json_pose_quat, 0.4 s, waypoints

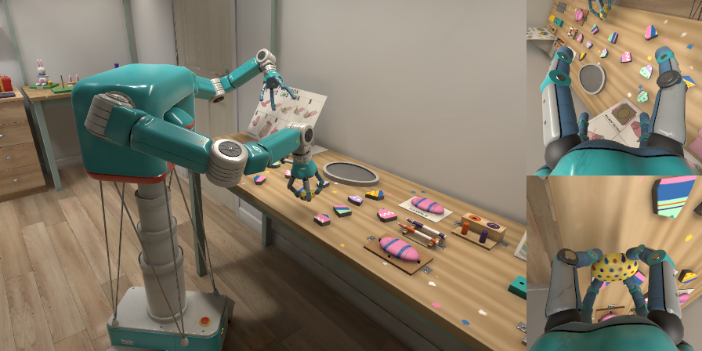R 555 -50 66, 18 10 -98, 97 12 19, 47, tips 0 -30 122, 30 0 122, 0 30 122, -32 0 122. L 420 402 272, 32 -70 -64, -91 -43 1, 126, tips 0 73 123, 73 0 123, 0 -73 123, -73 0 123. Base. Camera 517 -1100 615, -9 90 -42, 99 11 1
{"right": {"position": [0.555, -0.050, 0.066], "rotation": [0.035, 0.655, 0.748, 0.099], "gripper": 0.047, "thumb": [0.000, -0.030, 0.122], "index": [0.030, 0.000, 0.122], "middle": [0.000, 0.030, 0.122], "ring": [-0.032, 0.000, 0.122]}, "left": {"position": [0.420, 0.402, 0.272], "rotation": [0.231, 0.767, -0.484, 0.353], "gripper": 0.126, "thumb": [0.000, 0.073, 0.123], "index": [0.073, 0.000, 0.123], "middle": [0.000, -0.073, 0.123], "ring": [-0.073, 0.000, 0.123]}, "base": [0.000, 0.000, 0.000]}

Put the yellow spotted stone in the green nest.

{"right": {"position": [0.450, -0.047, 0.136], "rotation": [0.031, 0.703, 0.641, 0.305], "gripper": 0.033, "thumb": [0.000, -0.027, 0.121], "index": [0.023, 0.000, 0.120], "middle": [0.001, 0.022, 0.120], "ring": [-0.024, 0.000, 0.120]}, "left": {"position": [0.420, 0.402, 0.273], "rotation": [0.230, 0.767, -0.484, 0.354]}}
